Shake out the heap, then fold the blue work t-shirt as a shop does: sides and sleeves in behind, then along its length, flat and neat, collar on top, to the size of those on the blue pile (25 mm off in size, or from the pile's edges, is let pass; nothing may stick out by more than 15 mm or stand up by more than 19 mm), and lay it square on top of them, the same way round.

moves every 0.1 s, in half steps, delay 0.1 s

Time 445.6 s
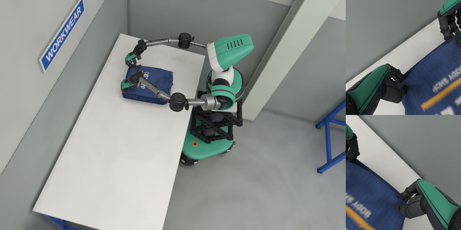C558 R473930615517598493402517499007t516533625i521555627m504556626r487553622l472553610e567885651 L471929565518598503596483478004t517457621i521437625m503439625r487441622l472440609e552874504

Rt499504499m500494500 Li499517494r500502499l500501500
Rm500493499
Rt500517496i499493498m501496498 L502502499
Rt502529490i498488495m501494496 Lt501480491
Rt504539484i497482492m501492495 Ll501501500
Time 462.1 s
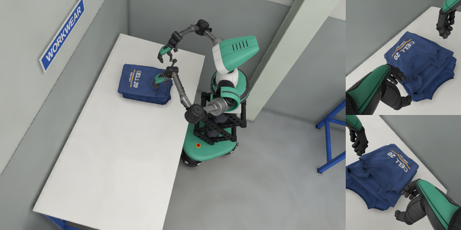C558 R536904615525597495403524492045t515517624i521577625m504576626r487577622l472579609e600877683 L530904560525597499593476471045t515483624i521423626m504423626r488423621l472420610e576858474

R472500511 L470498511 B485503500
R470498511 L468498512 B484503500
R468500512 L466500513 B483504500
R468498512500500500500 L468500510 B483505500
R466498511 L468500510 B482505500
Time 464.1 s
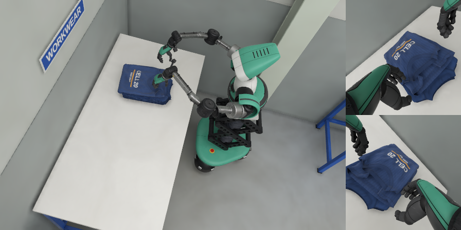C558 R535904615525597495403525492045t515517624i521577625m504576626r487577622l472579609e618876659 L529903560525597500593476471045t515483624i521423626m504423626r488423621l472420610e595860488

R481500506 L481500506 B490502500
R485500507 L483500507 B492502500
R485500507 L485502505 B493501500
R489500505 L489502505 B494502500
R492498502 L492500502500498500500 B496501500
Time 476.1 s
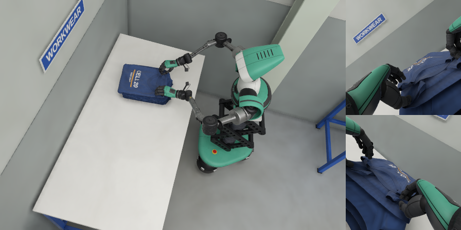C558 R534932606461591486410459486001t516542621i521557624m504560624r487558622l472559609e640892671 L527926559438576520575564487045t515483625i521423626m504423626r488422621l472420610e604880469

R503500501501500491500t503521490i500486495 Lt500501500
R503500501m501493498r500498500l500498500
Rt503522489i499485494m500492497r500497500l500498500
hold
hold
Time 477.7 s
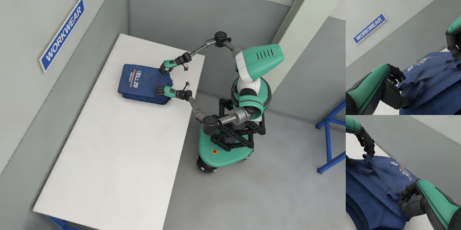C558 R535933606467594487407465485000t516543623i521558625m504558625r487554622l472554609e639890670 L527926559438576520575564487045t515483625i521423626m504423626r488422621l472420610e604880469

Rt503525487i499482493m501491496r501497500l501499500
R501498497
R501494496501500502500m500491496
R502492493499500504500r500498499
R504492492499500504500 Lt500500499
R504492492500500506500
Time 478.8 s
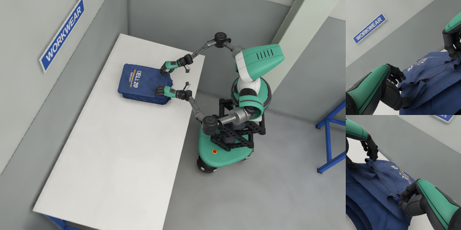C558 R535931602460591488410458484000t515542623i519558626m504557625r487552622l473553609e639892670 L527926559438576520575564487045t515483624i521423626m504423626r488422621l472420610e604880469

R503500484500500506500
R505500484500500508500
R504500486
R501498491501500504500
hold
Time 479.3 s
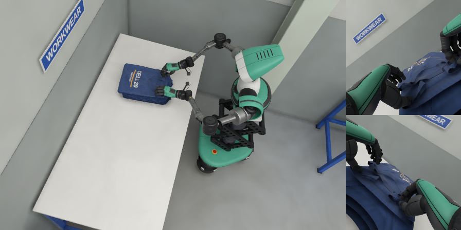C558 R536931599455589488413454484000t515543623i519558626m504557625r487552622l473553609e639894670 L527926559438576520575564487045t515483625i521423626m504423626r488422621l472420610e604880469

hold
hold
R501502502496502489500
R499504503495504476500t503525488 Lt500501500
R501504502497502471500t502517492i501487495m501495498r500502500l499502500 Lt500501499
R504504501502500474500t501504498i501495498m501498499r500505500l499505500
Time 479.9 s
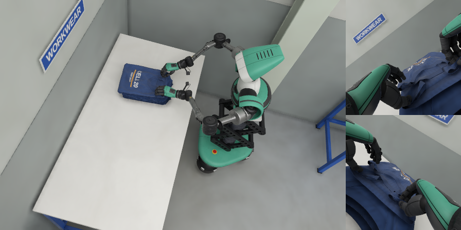C558 R536932599461591487410460486000t515542623i519558626m504557625r487552622l473553609e638892669 L527926559438576520575564487045t515483625i521423626m504423626r488422621l472420610e604880469

R508502500504498474500t500488501i501506499m500507500r500513500l500509500
R506500500506498471500t499493502i500502500m500502500r500505499l500506500
R506496500506498471500t499487501i500508500m500507500r500507499l501507500
R506494500504498474500t499494501i500503501m500503501r500502500l500505500 Lt500500501
R508496500504498480500t500491500i500508500m500508500r500508500l501508500
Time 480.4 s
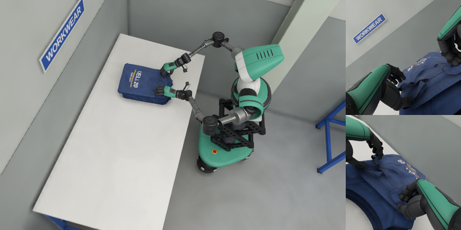C558 R538933599484598490403483484013t515533624i521561625m504561625r487562621l472562609e633888666 L527926559438576520575564487046t515483624i521423626m504423626r488422621l472420610e604880469

R510496499503498484500t500498500i500502500m500502500r500502500l500504500e489484491
R515496500502500487500t500494500i500506500m500506500r500507500l500507500
R518496498501500489500t500499500i500501500m500501500r500502500l500503500
R524500497501500491500t500494500i500506500m500506500r500506500l500507500
R525498499t500498500i500502500m500501500r500501500l500502500
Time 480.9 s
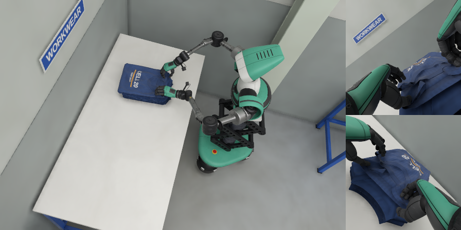C558 R541932599498600493401497483029t515525624i521569626m504569625r487570622l473571609e631884664 L527926559438576520575564487045t515483625i521423626m504423626r488422621l472420610e604880469

R523496499501500496500t500495500i500505500m500505500r500504500l500504500
R523494499500500500500
R520484498499500504500
R516476499499500509500
R510478499499500509500l500501500
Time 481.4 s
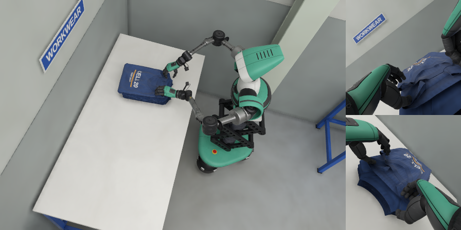C558 R547931599499600493401498483040t515520624i521574626m504575625r487574622l473576609e633884666 L527926559438576520575564487045t515483625i521423626m504423626r488422621l472420610e604880469

Lt500500499
hold
hold
R486492509499504509500 L500494500
R474484517498510521500 L500488500t500500501
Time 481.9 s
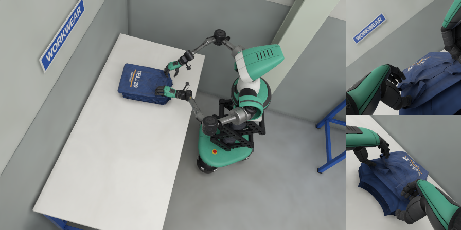C558 R548928599496600492402494483040t515519624i521574626m504575625r487574622l473577610e635884668 L527926559438576520575564487045t515483624i521423626m504423626r488422621l472420610e604880469

R467480523496512528500 L500484500
R467480521496512528500 L500486500
R467482521496512528500 L500488500
R470486520496512528500e511506507 L500490500t500498500i500503500m500503500r500503500l500501500
R474492517498510528500 L497490499499500498500t500495499m500502499r500507500l500507500
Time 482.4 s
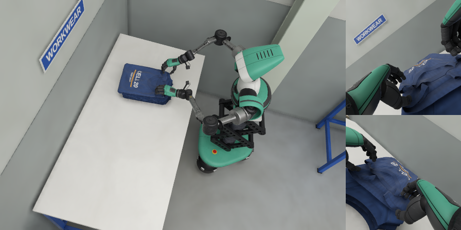C558 R540924603474596491404474493040t515519624i521574626m504575625r487574622l473577609e637885670 L527923559438576520575564487045t515483625i521423626m504423626r488422621l472420610e604879468

R477496513498508528500 L496490499t500498500m500502500r500502500l500501500
R481502512500508527500 L493494498499500496500m500501500l500501500
R483504512500508527500 L493496498
R485506511500508527500 L493494498499502496500
R485504511498506526500 L493494498
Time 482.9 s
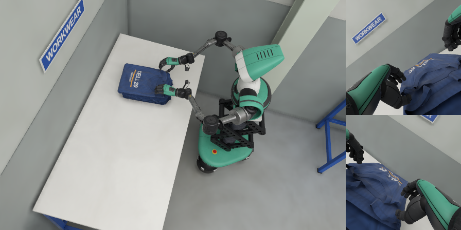C558 R533922607452587493412452500040t515519624i521574626m504575625r487574622l473577609e639890671 L526922559440578519577563487040t515481625i521426626m504426625r488425621l472423610e604878468

R492502507499504517500
hold
hold
hold
R501508497499500504500t500501500i500499500r500496500l500496500 L501506502501500502500t500498500i500502500r500504500l500504500
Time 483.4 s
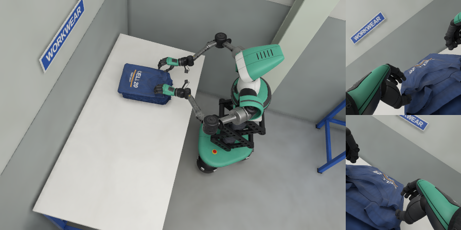C558 R531923608442581494419442503040t515519624i521574626m504575625r487574622l473577609e640894671 L525921558441578520577562486040t515481625i521426626m504426625r488425621l472423610e604877468

R503516495500498508500t501509499i500495499m500497499 L503514503501498504500t500491498i500505499m500502499
R504522492499496511500t500502500i500497500m500497500r500498500l500499500 L503520503502498506500t500497500i500503500m500503500r500502500l500501500
R504520492499496511500t501506499i500496499r500499500l500499500 L501518504502500508500t500495499i500504499m500502500r500501500l500501500
R506520492499498511500t501515496i500492498m500495499 L501518504502500508500t501488497i500507498m500504499e497512505
R504518492501498510500t500501500i500499500m500499500r500498500l500497500 L501516504502500506500t500499500i500501500m500501500
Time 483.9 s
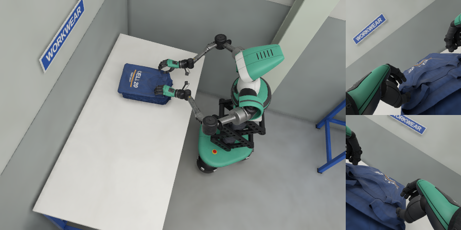C558 R531927607436576492423436502030t515525624i521570625m504572625r487571622l473574610e642897671 L525925559438575520575565487030t515475624i521431625m504428625r488429621l472427610e604880469

R496514495t500506499i500496500m500497499r500495500l500494500 L495512504t500505501i500497501m500501500
R487508500t499491502i500504501m500501500r500501500l500500499 L486508502
R484502501i500503501m500501501l500502500 L482502502
R484500501m500501501 L483500499
R484498503t500496501 L485498500
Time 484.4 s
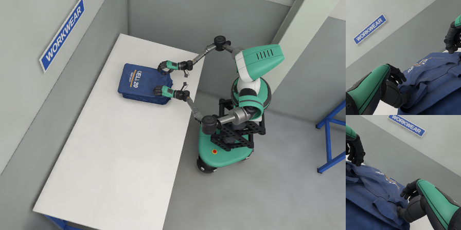C558 R529929606434574492425433501029t515526624i521570625m504570625r487571622l472572609e641900669 L522927560436574521573567487032t515477624i521430625m504430625r488429621l472427610e603882471

R484498503 L484498503
R486498502t500498501e490494495 L484500503
R485500500 L484500503
R485500500t500499500 L484500501
R485498500 L485498500
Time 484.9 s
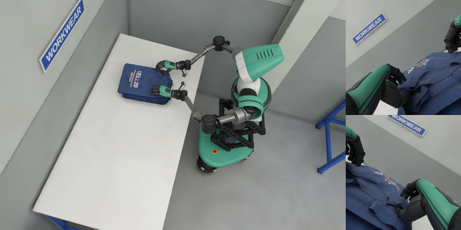C558 R525929606434574492425433501032t515523625i521570626m504570625r487571622l472573610e639899668 L518927561436574521573567487032t515477624i521430625m504430625r488429621l472427610e602882472

R490498503 L489500499
L496500501
hold
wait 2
Rt499500500 L504500499
R502500499t499501500 L508498500t499500500e500492500
